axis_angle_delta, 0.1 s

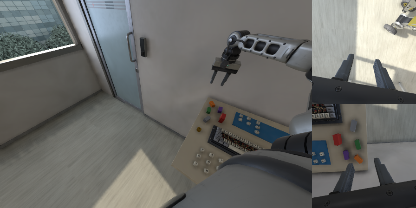R 420 -554 233, 0 0 -100, 77 64 0, 44. L 299 380 259, 0 0 -100, -94 -35 0, 44. Base. Head -25 45. Camera 114 -34 557, 64 -30 -71, -42 -91 0

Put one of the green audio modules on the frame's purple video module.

right position: -0.6 -0.6 -3.4; rotation: 0.01 -0.15 -0.99 0.5
left position: 0.0 0.0 0.0
base: 0.0 0.0 0.0
head: 0.1 0.0
